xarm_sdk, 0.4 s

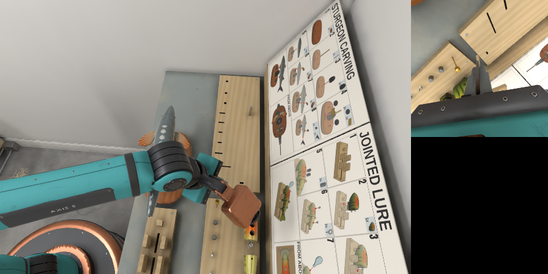R 600 -414 972, 38 -35 -86, 92 13 36, 4. Base. Camera 390 -524 1645, 40 30 -87, 56 -83 -3
arm.set_servo_cartesian([600.2, -414.1, 972.5, 157.3, 22.0, 89.4])
arm.set_gripper_position(34)
base.move(0.0, 0.0, 0.0)

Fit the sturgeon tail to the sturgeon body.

arm.set_servo_cartesian([491.5, -369.9, 989.9, 150.1, -14.1, 66.3])
arm.set_gripper_position(0)
base.move(0.1, 0.0, 0.0)
